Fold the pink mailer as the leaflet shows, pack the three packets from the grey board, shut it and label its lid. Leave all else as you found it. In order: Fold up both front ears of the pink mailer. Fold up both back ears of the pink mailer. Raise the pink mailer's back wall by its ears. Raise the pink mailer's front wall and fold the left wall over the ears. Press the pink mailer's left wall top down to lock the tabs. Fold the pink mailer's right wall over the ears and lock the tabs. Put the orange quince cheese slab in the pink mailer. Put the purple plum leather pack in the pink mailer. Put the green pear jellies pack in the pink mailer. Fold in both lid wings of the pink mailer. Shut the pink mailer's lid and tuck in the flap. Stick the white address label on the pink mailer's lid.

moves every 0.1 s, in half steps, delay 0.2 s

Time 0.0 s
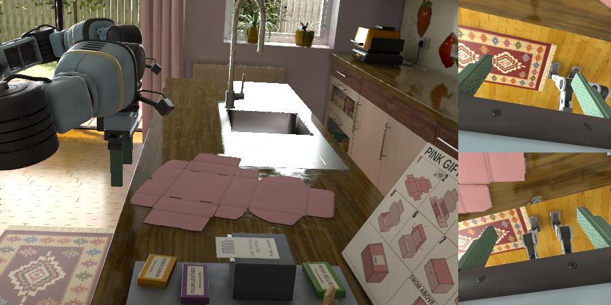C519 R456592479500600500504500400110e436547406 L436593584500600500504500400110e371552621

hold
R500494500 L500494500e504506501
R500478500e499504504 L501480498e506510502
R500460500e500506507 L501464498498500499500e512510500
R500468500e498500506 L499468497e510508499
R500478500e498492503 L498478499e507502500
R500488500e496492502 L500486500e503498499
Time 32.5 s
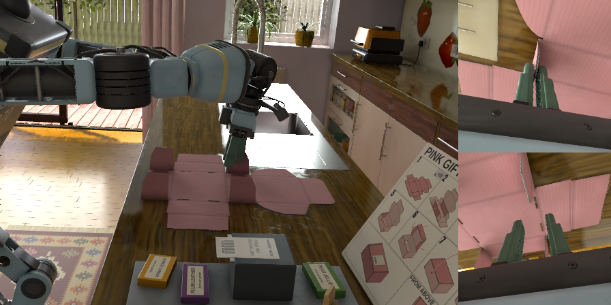C519 R507596515479598499505500400030e458543467 L517608561495599511504511401002e453558593

L500500500499500498500
L496498499501500487500e500502539
L492496500500500477500
L488494501500500469500
L486494502501500465500
L485494500501500463500
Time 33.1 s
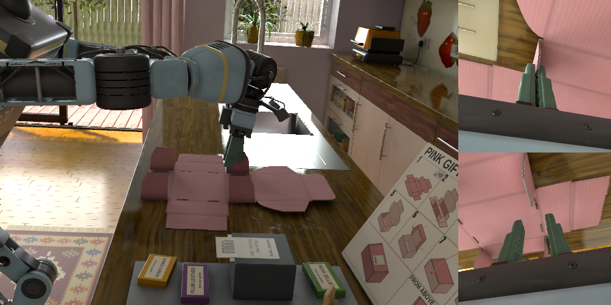C519 R507596514479598499505500400030e459543467 L516608561504599511505511401002e452558601

L485494498501500463500
L483496498500500461500
L483498498502500460500
L484498500502500460500
L485500500500500461500
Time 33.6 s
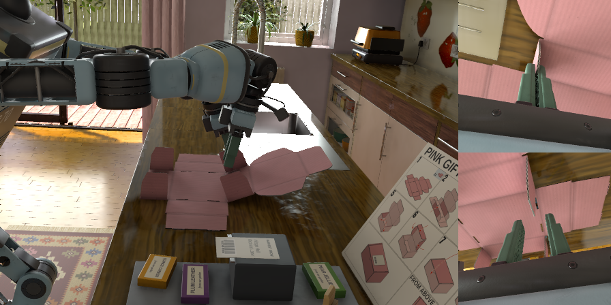C519 R507596515479598499505500400030e459543467 L512606561537592512509510401002e449562617

L485500500500500461500e487510528
L483502498502500462500
L484502500502500462500
L484504500502500462500
L485506500500500461500
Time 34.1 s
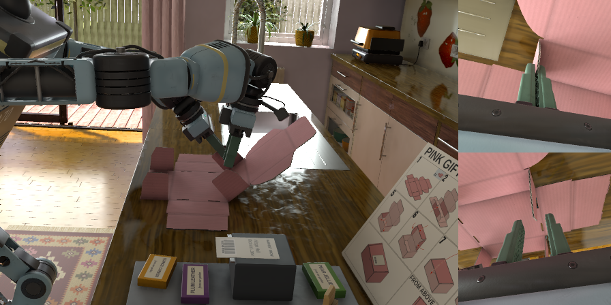C519 R507596515479598499505500400030e458543467 L507605561567573513512508401002e445565625

L485506500500500461500
L488504501501500471500e494518502
L494504500502498485500e499506498
L500502500
hold
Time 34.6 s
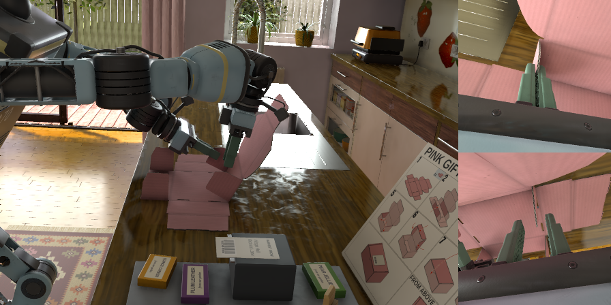C519 R507596515479598499505500400030e459543467 L503606561587547514513504401002e443572628

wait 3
L502502501
hold
L502502501
hold
hold
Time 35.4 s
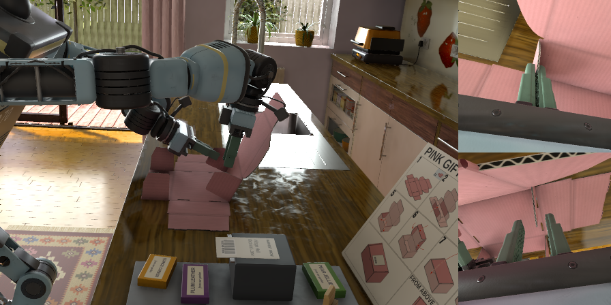C519 R507596514479598499505500400030e458543467 L503606561588546515514505401002e443572627

R487542497500500500494
R474580494e502530467
R469582492e501534465
R473558493e498528468
R482538494e499518480
R489524499
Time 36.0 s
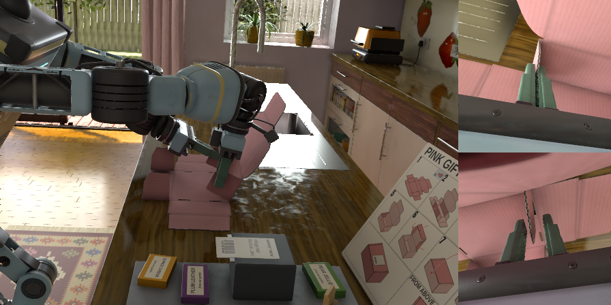C519 R502610513479598499505500400024e458548462 L503606561588546515514505401002e443572627

R496510499
hold
hold
R500500500500500500476
hold
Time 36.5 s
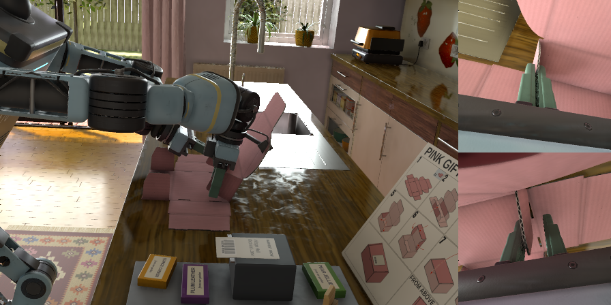C519 R500614513479598499505500400024e458551459 L503606561588546515514505401002e443572627

hold
hold
R502500493 L500502494
R506500459 L506502459
R512500420 L510502421e526508425
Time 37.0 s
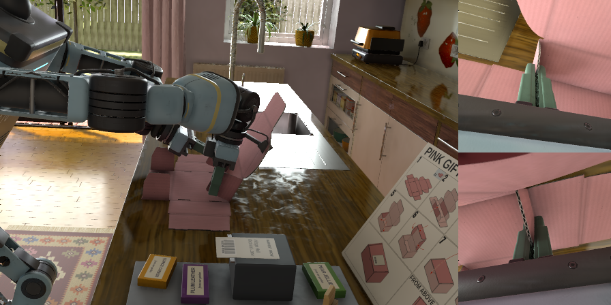C519 R500614513479598499505500400002e458551458 L503606561588546515514505401002e443572627

R519502398 L512502397e529506406
R523500405 L520500404e522504410
R541500444 L539500442e513500439
R561500480 L559500480e506492469
R569500503 L568502501500500500520e504490484
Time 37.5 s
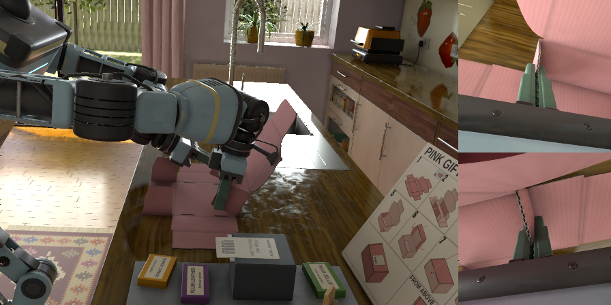C519 R504614492479598499505500400002e456550446 L507606540588546515514505401002e448574609

R546500502 L548502502
R516502500
R504500499 L503496497
L499496498
R501506502499500488500 L488486501500502500500
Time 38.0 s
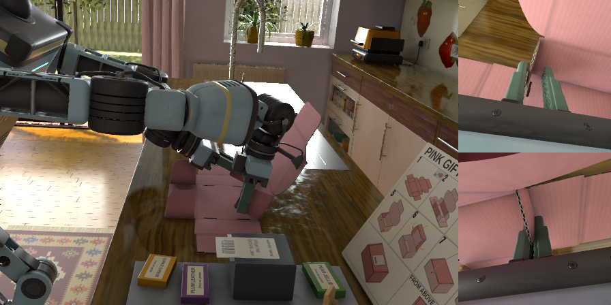C519 R515614491479598499505500400002e458552459 L518607540588546515514505401022e449572604

R498510501499500473500 L471472501499504502500
R495512497501500463500 L461462500498508509500
R495514497502500462500 L458460499498512517500
R496514501502498462500e481490435 L456464507497516521500e500470539
R499514502502498462500 L454472514496518524500e496470549
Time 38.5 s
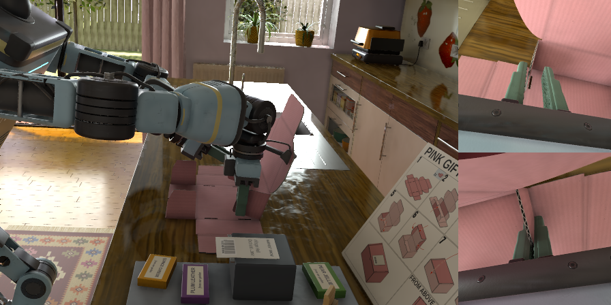C519 R515616491499600499505500400002e456550447 L512600539586550510509504401022e449570607

R498516501501500471500 L453482525496518524500
R498520501 L455492533496518524540
R500520500 L447502535499524519540
L434508532500532508540
R500520500501500496500 L423512529498536501540e458502583
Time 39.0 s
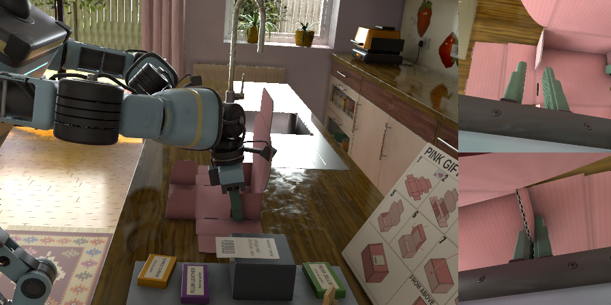C519 R514619491520598501505500400002e452549436 L499595545574567495492501400031e447565621

L422514525498538499540
R500520500505500497500 L429528514500538500528
R500520500514500496500 L438548502500538500500
R500520500518500497500 L459566492500532500500
R499520498520500497500 L480576489500524500500e475534517
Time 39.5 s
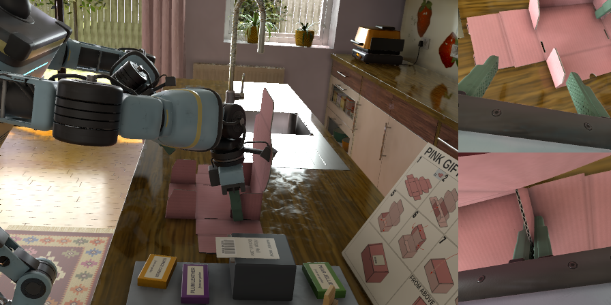C519 R514619491520598503505502400002e452550435 L479600551567568470459501409095e436566642

R499522498515500496500 L494568491500514500500e485528506
L498544494e492520500
L501522498e496512499
Le500504500
hold
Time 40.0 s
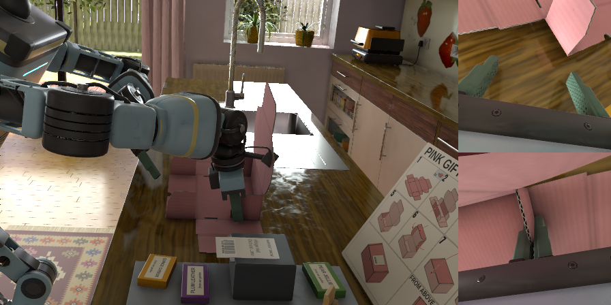C519 R514618491520597515505514401002e450552430 L474615549562568460445501416095e430574646

hold
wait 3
L501500498
hold
hold
L506500498500500500503
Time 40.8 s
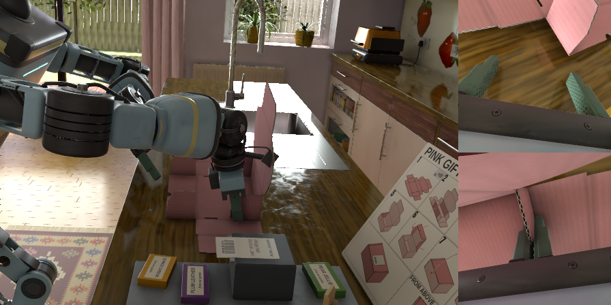C519 R514618491520597515505514401002e450552430 L474616549562568460445501416095e430574646

L526500489500498500500
L549500481500496500500
L560500476500494500500
R500522500 L556498477e527492468
R499524504495498495500 L541478483509500494500e528476472
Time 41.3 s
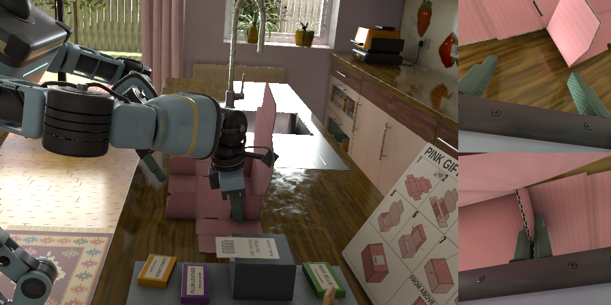C519 R514618491520597515505514401002e450552430 L480616547562568461447501415098e432575643

R498526509489494497500 L524464490517502487503
R496526509482494496500 L521464492512504484500
R496526509480494495500 L525470491501504481500
R496528507481494497500 L529470490501500479500
R495528505484494496500 L526470489506494482500
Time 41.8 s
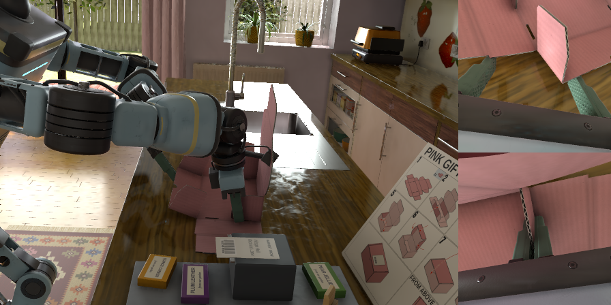C519 R515618491521597510502509400003e451551432 L487611543565567466445511417100e438570637

R495528505487494497500 L524470488510492483500
R495528505487494497500 L524472488510492483484
L523474484512494482500
L522478480516496481500
L522482480518496483500
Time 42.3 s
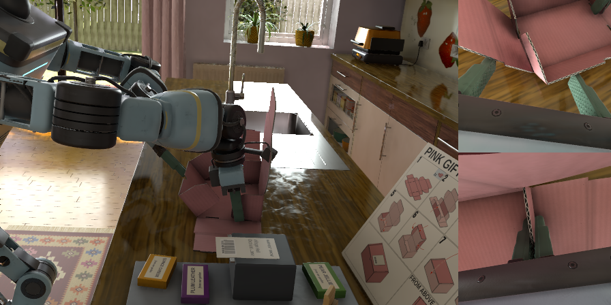C519 R515619491521598502503502400004e452550435 L492605541576559472450524417101e441569632

L519486478519498485488e522482459
L517488477524506490500
L511492479530514496500
L509492479533518500500
L508494481531518500500
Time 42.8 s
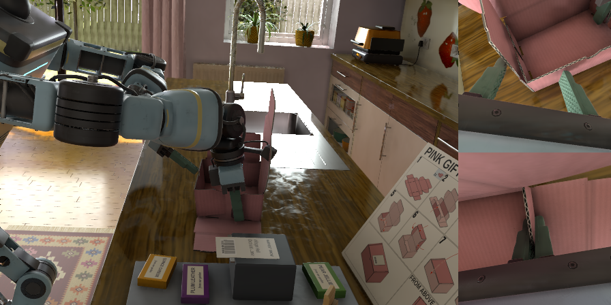C519 R515619491522598500503500400004e452550436 L496601536582554483454545423073e447565621

L507496486520512499500
hold
hold
L503500497500502500500
hold
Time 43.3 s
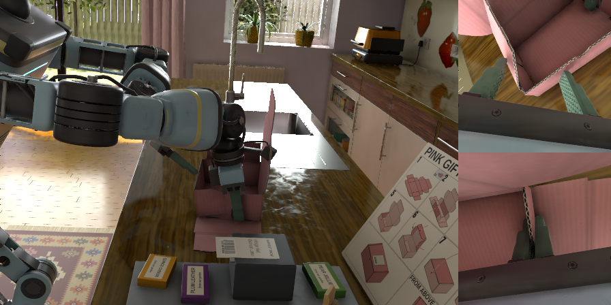C519 R515619491522598501503500400004e452550436 L497600532580558485447559440074e450560616

hold
L509500496509510504490
L513502493519518508500
L517502493523520508500e505464495
L515502494523522510500
L517502493523520510500
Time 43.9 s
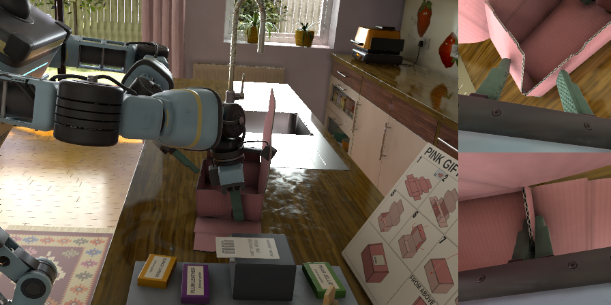C519 R515619492522598500503499400004e452550436 L498600532576562484439562450065e450557616

L515504496523520510490
L513508495522516515490
R496526501 L507510496522512519503
L507512494520510522500
L504514493521510524500
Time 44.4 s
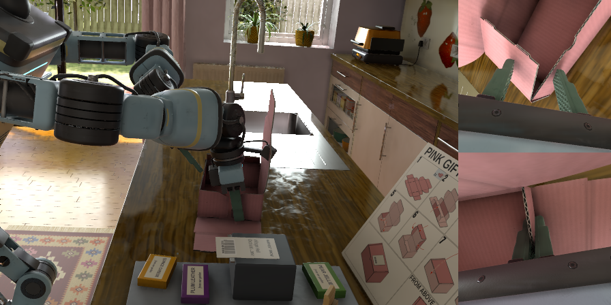C519 R515619492522598499503499400004e452550436 L500600530565574486425561474055e451549612

L504514493521510524497
L504516493521510524496
L505518495515510525500
L505520497509510527500
L506522498508510529500e501504479
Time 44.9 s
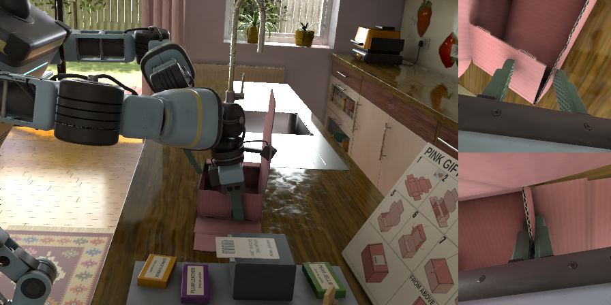C519 R515619492522598500503499400004e452550436 L500603529547588496412546491055e453545604

L506522500508510529497
L505522505505508528500
L504526509505508526500
L505526513505508526500
L505526513505506526500
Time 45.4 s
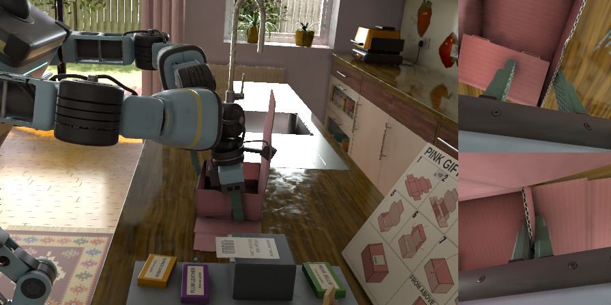C519 R515619492522598500503499400004e452550436 L501606529522598498402522501052e453547597

L506530521514500523500
L508534529522492519519
L515528533518492512500
L522520536507496504530
L524510537
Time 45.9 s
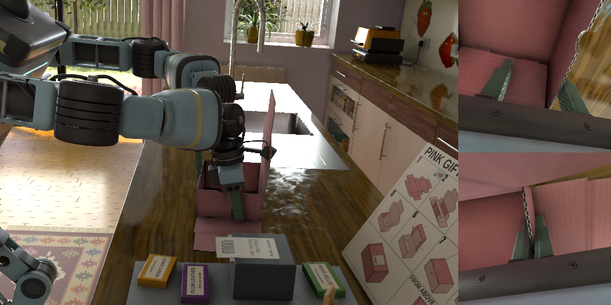C519 R515619492522598500503499400004e452550436 L501611532503600507400503503058e453551588

L526510545
L520512544
R499528488 L514514544
L510522539
L509530535
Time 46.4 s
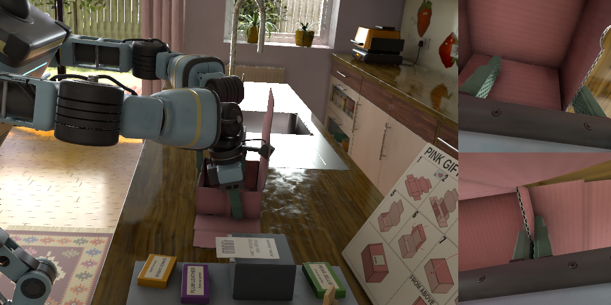C519 R515618494523597502505500400002e453550436 L505613538502600507400502505089e453552590

L509534533
L508532531e501508502
L508528529
hold
hold
